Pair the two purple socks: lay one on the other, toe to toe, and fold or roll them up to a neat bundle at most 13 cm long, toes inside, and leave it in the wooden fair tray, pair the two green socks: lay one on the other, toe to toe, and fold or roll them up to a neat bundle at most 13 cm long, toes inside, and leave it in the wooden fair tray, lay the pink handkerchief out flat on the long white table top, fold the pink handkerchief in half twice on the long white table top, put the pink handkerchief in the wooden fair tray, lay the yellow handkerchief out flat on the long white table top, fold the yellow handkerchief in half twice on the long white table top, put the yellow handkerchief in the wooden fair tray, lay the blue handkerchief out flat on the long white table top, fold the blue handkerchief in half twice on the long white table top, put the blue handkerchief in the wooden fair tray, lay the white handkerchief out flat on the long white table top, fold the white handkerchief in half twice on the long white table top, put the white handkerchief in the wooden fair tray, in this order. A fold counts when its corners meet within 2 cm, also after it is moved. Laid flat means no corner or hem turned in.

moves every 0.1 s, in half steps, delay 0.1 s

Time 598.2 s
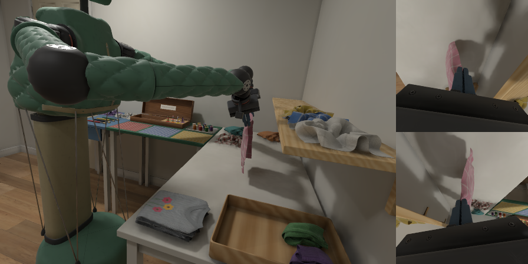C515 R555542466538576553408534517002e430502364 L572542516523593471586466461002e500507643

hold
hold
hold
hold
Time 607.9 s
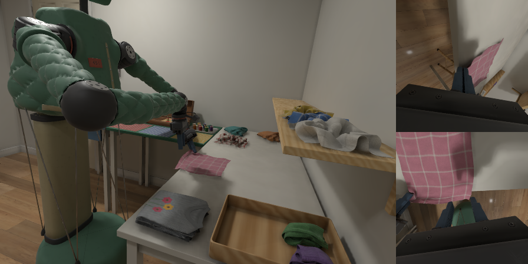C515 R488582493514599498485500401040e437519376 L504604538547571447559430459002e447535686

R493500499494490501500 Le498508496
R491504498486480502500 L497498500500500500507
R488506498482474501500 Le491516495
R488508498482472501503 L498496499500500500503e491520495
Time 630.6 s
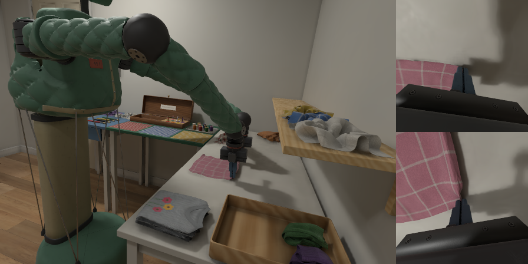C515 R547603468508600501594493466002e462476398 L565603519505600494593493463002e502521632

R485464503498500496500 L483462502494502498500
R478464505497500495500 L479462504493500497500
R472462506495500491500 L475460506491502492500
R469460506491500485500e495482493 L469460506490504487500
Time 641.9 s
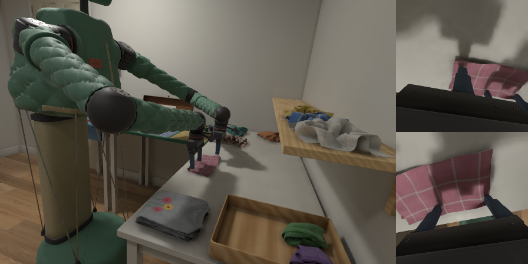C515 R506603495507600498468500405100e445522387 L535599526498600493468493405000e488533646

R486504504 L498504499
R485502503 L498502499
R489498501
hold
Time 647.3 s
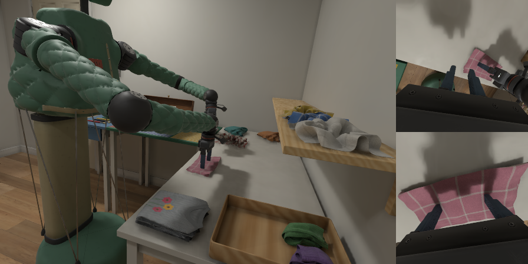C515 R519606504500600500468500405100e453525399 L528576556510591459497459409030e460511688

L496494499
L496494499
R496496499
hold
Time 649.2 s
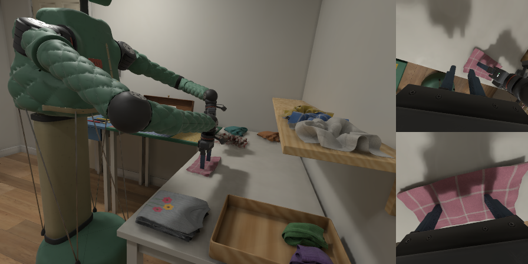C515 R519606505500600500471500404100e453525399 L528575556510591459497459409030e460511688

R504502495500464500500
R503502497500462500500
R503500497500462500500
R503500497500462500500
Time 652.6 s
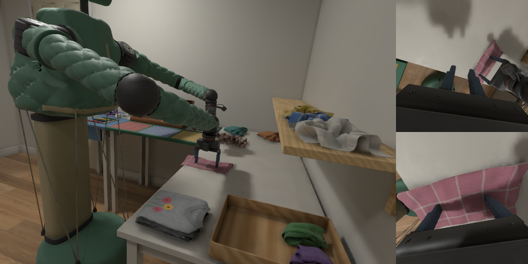C515 R520606504500600500594500465100e458513400 L528575556510591459497459409030e460511688

R497492497
R496488499
R496484499
R496480499500500497490
R494476498496500489500
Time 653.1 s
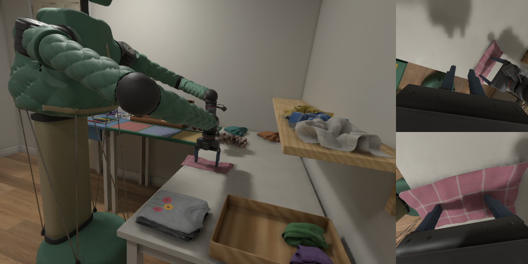C515 R519604504500600500594500465100e458511399 L528575556510591459497459409030e460511688

R488474498492502481480
R477472500490502477500
R467470499490502474490
R456472500490502474500
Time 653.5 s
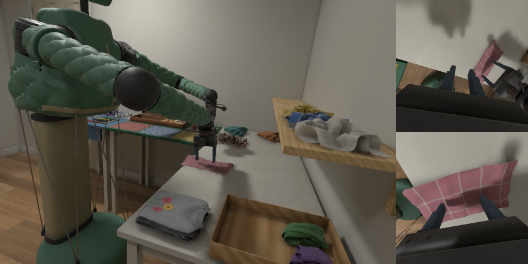C515 R516599504514599494592485464071e457507397 L528575556510591459497459409030e460511688

R450472501490502474490
R448472501489502476500
R449474500490502477490
R449480500492502475500
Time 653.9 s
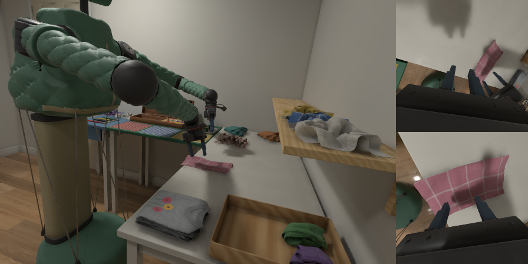C515 R506594504532594487587466465051e457504395 L528575556510591459497459409030e460511688

R453488495492502475500
R457492496492500475500
R458498495492498475495
R462504493492496475500e504508511
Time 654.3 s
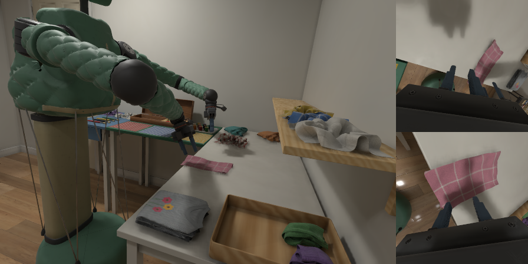C515 R497592504548586481579449467045e457505395 L528575556510591459497459409030e460511688

R461510491492496475500e504512511
R463512491493498474500e503520513
R462518490493498474495
R462520490493496474500e506518518
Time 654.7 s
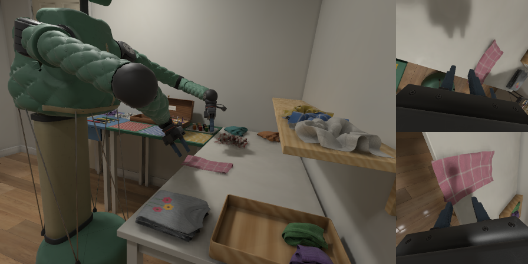C515 R490594502563574478569433472040e457509397 L528575556510591459497459409030e460511688

R465522490493496477500e532476544
R476514491497498485500e534460543
hold
hold
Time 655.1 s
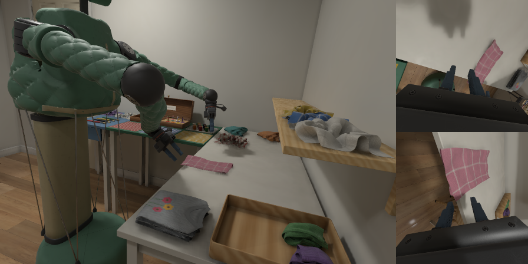C515 R484598500573564477560423476040e462505403 L528575556510591459497459409030e460511688

R497498497
hold
hold
hold
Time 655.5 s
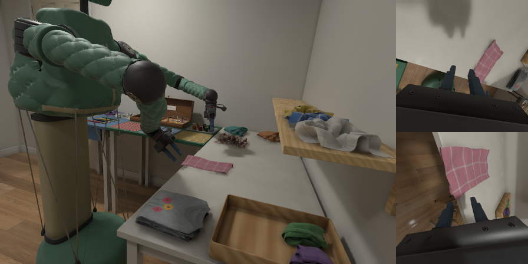C515 R484598500573564477560424475040e462504403 L528575556510591459497459409030e460511688

R500500500
hold
hold
hold
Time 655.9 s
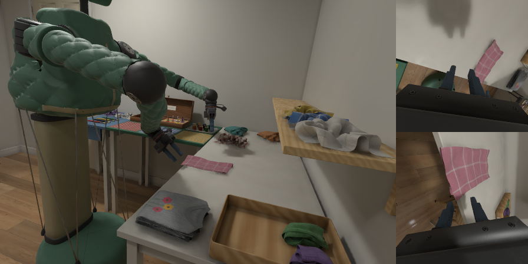C515 R484599500573564477560424475040e462505403 L528575556510591459497459409030e460511688

R498514499497506500500
R500530497496510502500
R503534497496512505500
R507524495496512505497
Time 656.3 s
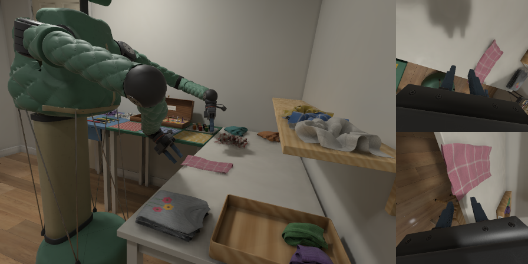C515 R485603500571565473559424474040e462509405 L528575556510591459497459409030e460511688

R513514493
R522508489499502502496
R524502489500500500500
R523500490500500500490
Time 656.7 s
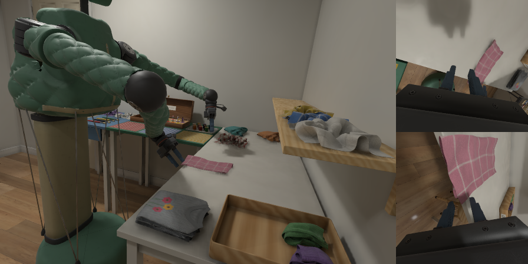C515 R489606498569566468560425473036e462510406 L528575556510591459497459409030e460511688

hold
R501496498500500500490
R497494500
R497494500501500498492
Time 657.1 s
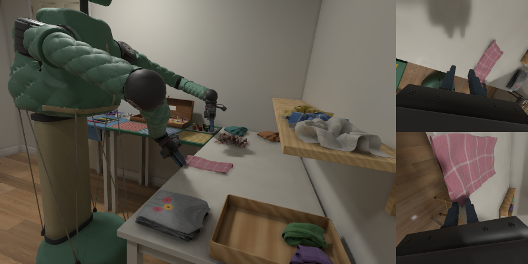C515 R491606498568566469560425473016e462510405 L528575556510591459497459409030e460511688

R494494501
R494494501498500499495
R493496502
R493498502500500500500
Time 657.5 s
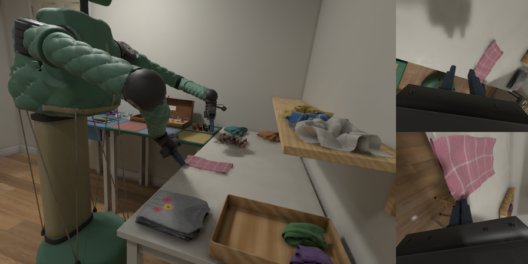C515 R491606498569565468559424473002e462509405 L528575556510591459497459409030e460511688

hold
hold
hold
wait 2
R497488500
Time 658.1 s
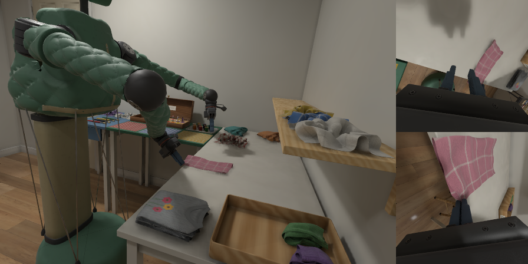C515 R490606498569565468559424473002e462510406 L528575556510591459497459409030e460511688

R499478502
R503474503e507480503
R505474504
R505476507
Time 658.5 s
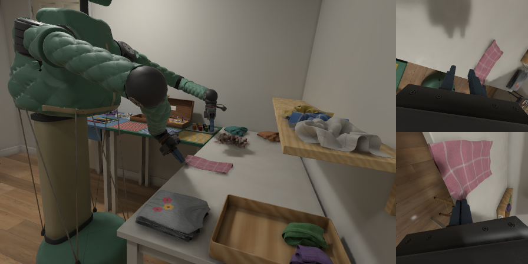C515 R491601499569565468560424473002e463506406 L528575556510591459497459409030e460511688

R508476509
R511476512
R513478513
R516478515
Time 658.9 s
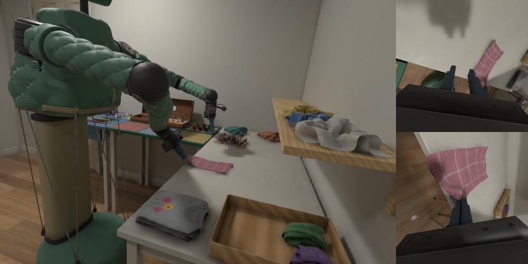C515 R493597501569566468560424473002e464504407 L528575556510591459497459409030e460511688

R515480517
R508486512
hold
hold
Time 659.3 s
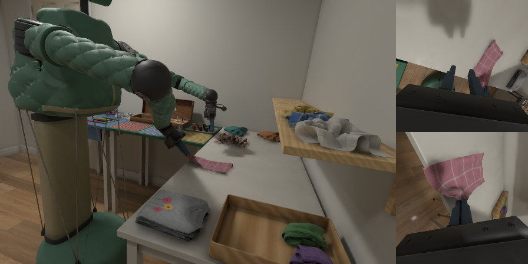C515 R496595504569565468560424473002e465503409 L528575556510591459497459409030e460511688

hold
hold
R489510488
R479522478
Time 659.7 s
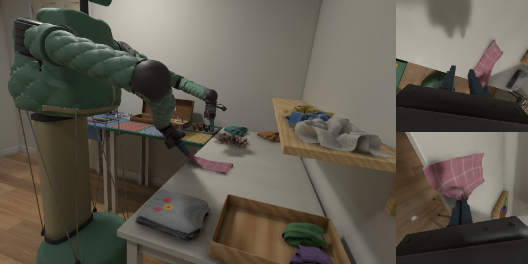C515 R496595504569565468559424473002e465503409 L528575556510591459497459409030e460511688

R476528476
R481524482
R484526487
R488526490
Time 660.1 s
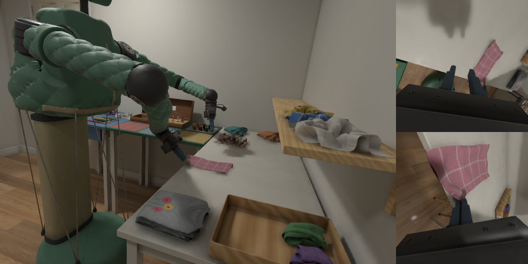C515 R492601499569565468559424473002e463506406 L528575556510591459497459409030e460511688

R491520492
R494514495500500500510
R495506496500500500508
R497502497500500500518
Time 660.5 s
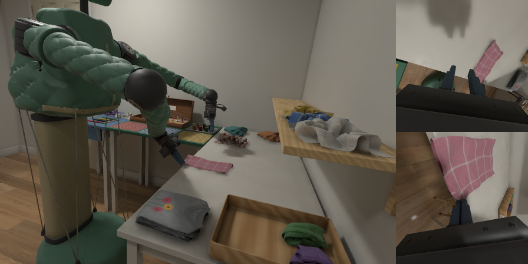C515 R490605498569565468559424473002e462509406 L528575556510591459497459409030e460511688

hold
R498500499
R498498499
hold
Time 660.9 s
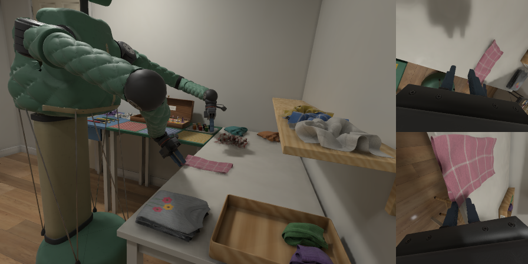C515 R490606498569565468560424473020e462510406 L528575556510591459497459409030e460511688

R498498496
R496498492
R494498488
R493498487
R495498491
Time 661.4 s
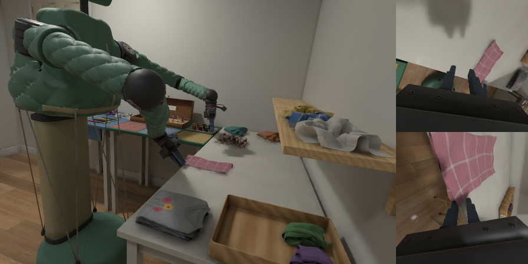C515 R490606496569566468560424473020e461509404 L528575556510591459497459409030e460511688

hold
hold
R497496500500500500494
R497494500500500500489
hold
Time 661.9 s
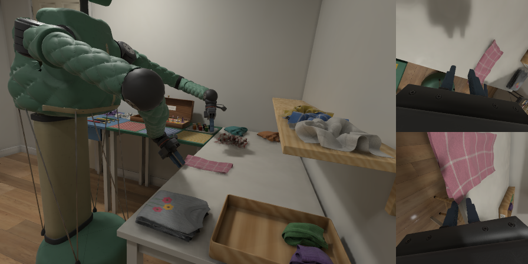C515 R490606496569566468560424473020e461509403 L528575556510591459497459409030e460511688

R498494499500500500492
hold
R497496500
R497498500
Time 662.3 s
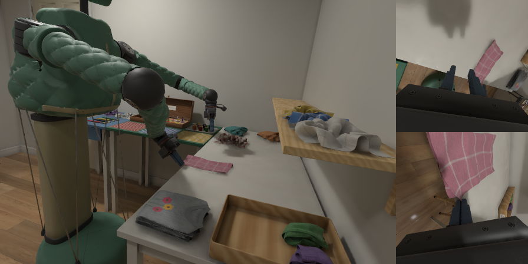C515 R489605496568566468560425473002e461509403 L528575556510591459497459409030e460511688

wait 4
R500490500
R502482501503500500500e503488503
R502476504
R503476505
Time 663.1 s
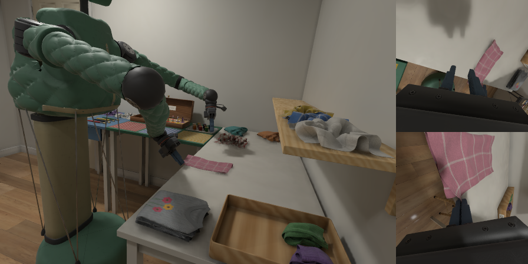C515 R490603496569566469560425472002e461507403 L528575556510591459497459409030e460511688

R505478507
R508478509
R511476512
R513476516
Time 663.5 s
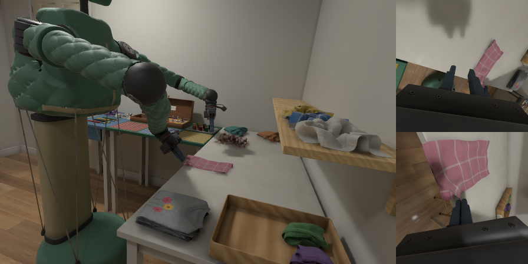C515 R492599498568566469560425472002e462504404 L528575556510591459497459409030e460511688

R515478517
R515480517
R510486510
hold
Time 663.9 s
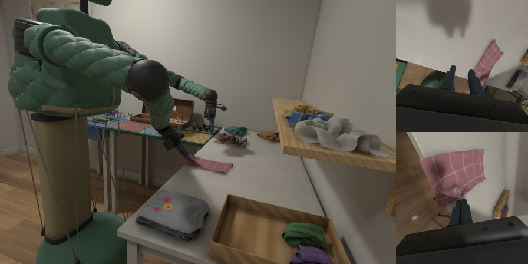C515 R495595502568566469560425472002e464503406 L528575556510591459497459409030e460511688

hold
hold
hold
hold
R504490508
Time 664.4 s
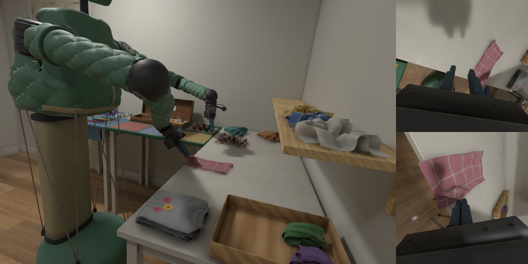C515 R495595502568566469560425472002e464503406 L528575556510591459497459409030e460511688

R509482515
R512478517498500499500
R513478518
R513478518
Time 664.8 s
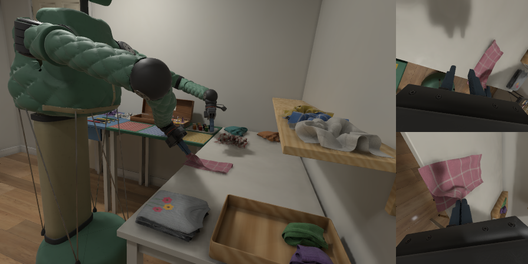C515 R498592505569566469560425472002e466501409 L528575556510591459497459409030e460511688

R512478517
R512480517
R510480516
R507486511
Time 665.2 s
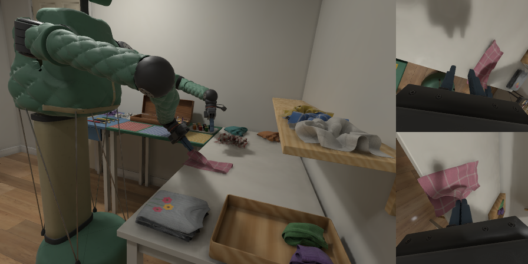C515 R500589508569566469560425472002e467500411 L528575556510591459497459409030e460511688

hold
hold
hold
hold
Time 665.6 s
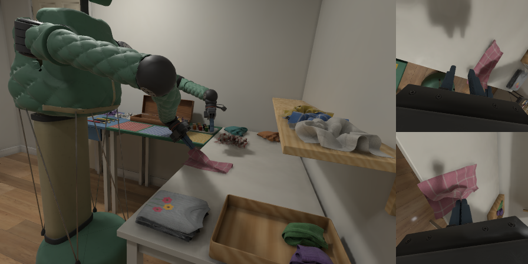C515 R502587510569565469559424472002e467499412 L528575556510591459497459409030e460511688

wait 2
R489508494
R482518488
R477522484e497510497
R479520485e498506499
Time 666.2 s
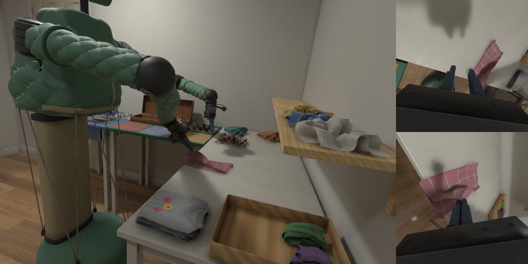C515 R499590508569566469559424472002e467501411 L528575556510591459497459409030e460511688

R479520485499500502500e495514496
R480522486e495516496
R480522486e494518495
R480522486
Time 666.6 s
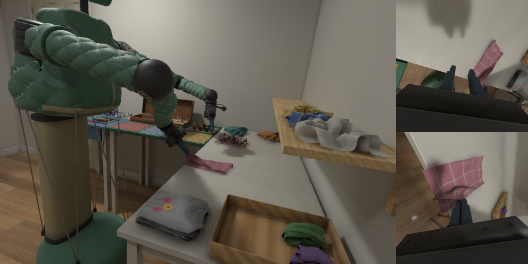C515 R496594506568566468560425473002e466502411 L528575556510591459497459409030e460511688

R480522484
R483522483
R484518485
R486516489
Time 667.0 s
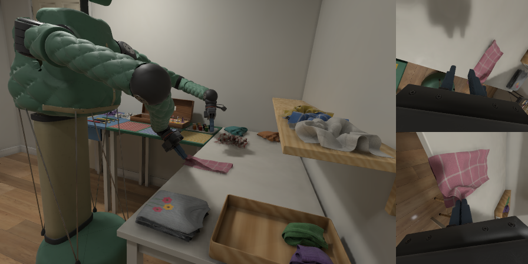C515 R492600502568566468560425473002e464506408 L528575556510591459497459409030e460511688

R489512494
R493510497
R495506496
R495504496
